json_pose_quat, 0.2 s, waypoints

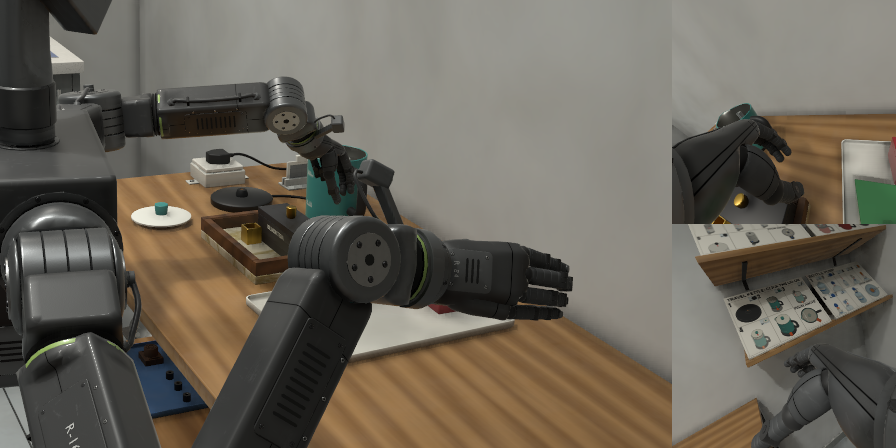R 451 -323 348, 57 69 -45, 80 -58 13, 81, tips 13 -10 103, 18 89 104, 3 90 105, -11 90 102, -24 88 86. L 578 508 145, 26 -17 -95, -61 -79 -3, 34, tips 13 -16 105, 20 -62 105, 5 -62 105, -8 -34 55, -18 -33 50. Base. Camera -1 -1164 724, 30 89 -34, 95 -31 5
{"right": {"position": [0.451, -0.323, 0.348], "rotation": [0.187, -0.741, -0.418, -0.492], "gripper": 0.081, "thumb": [0.013, -0.010, 0.103], "index": [0.018, 0.089, 0.104], "middle": [0.003, 0.090, 0.105], "ring": [-0.011, 0.090, 0.102], "little": [-0.024, 0.088, 0.086]}, "left": {"position": [0.578, 0.508, 0.145], "rotation": [0.040, 0.934, -0.320, 0.155], "gripper": 0.034, "thumb": [0.013, -0.016, 0.105], "index": [0.020, -0.062, 0.105], "middle": [0.005, -0.062, 0.105], "ring": [-0.008, -0.034, 0.055], "little": [-0.018, -0.033, 0.050]}, "base": [0.000, 0.000, 0.000]}

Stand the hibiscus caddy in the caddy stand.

{"right": {"rotation": [0.187, -0.740, -0.418, -0.492]}, "left": {"position": [0.603, 0.477, 0.146], "rotation": [0.054, 0.899, -0.404, 0.162], "gripper": 0.033, "index": [0.020, -0.063, 0.105]}}
